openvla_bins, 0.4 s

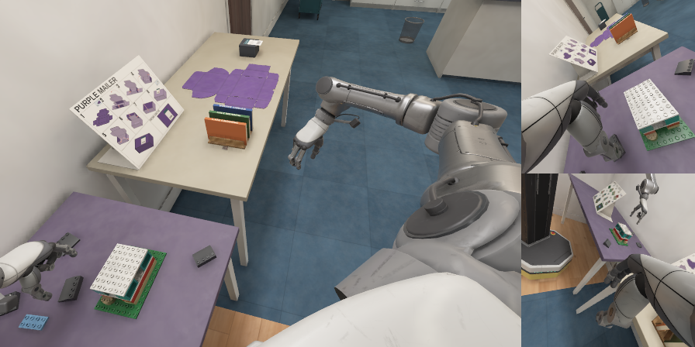R 157 -46 857, -1 66 75, -84 40 -36, 57, tips 13 14 134, 25 87 136, 7 88 135, -11 43 71. L -477 239 588, 0 66 75, -2 75 -66, 56, tips 11 -2 134, 16 -102 136, 7 -47 81, -11 -43 72. Base. Camera 779, 0 -66 -75

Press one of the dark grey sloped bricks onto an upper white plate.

128 128 128 128 128 128 140 128 128 128 128 128 128 128 128 128 128 128 128 78 122 137 127 105 102 101 128 125 128 129 130 128 128 127 128 128 128 127 128 128 128
